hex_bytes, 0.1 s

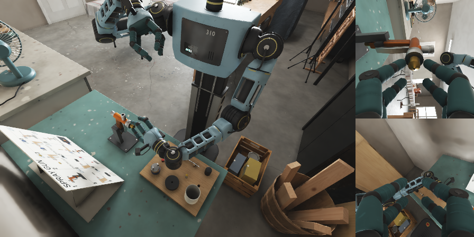R -68 258 497, 41 52 -75, -89 40 -20, 22, tips 19 -19 131, 19 19 131, -19 19 131, -19 -19 131. L -149 560 447, -71 2 71, 4 -100 7, 27, tips 19 21 131, 19 -22 131, -19 -21 131, -19 21 131. Base. Camera 1559, 3 75 66, 100 -4 0

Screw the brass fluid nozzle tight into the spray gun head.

800800800800800800CE480080080080080080080080080080080080080382C8027B883A582C39800800800800800800800800800800800800800800800
